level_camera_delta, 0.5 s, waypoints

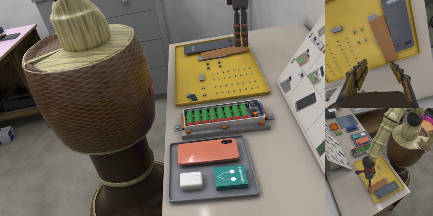R 213 467 1024, 1 100 1, 31 -1 95, 74. Camera 1314, -11 58 81, 98 19 0

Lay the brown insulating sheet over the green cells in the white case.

R504530552501466500500
